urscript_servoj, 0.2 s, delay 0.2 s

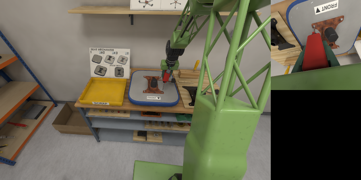R joints -4 22 121 0 25 1, 719 49 1032, 20 1 -98, -6 100 0, 41. Torso joints 609. Base. Camera 22 204 1534, 72 8 -69, 11 -99 0
servoj([-0.0746, 0.3855, 2.1192, -0.0059, 0.4376, 0.0209])
rq_move(153)
set_torso([0.609])
set_base([0.000, 0.000, 0.0000])

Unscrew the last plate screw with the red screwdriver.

servoj([-0.0757, 0.3968, 2.1290, -0.0069, 0.4164, 0.0233])
rq_move(177)
set_base([0.000, 0.000, 0.0002])
